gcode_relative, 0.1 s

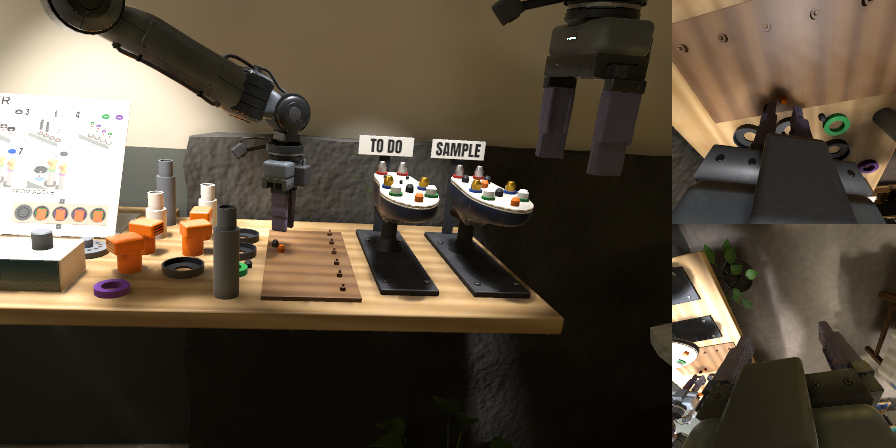R 525 -100 285, 0 0 -100, 0 -100 0, 94. L 233 365 68, 0 -1 -100, -38 -93 1, 23. Base. Camera 239 -600 345, 10 96 -27, 99 -8 6

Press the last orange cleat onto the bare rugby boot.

T2 G91 G1 X0.0 Y0.1 Z-4.4
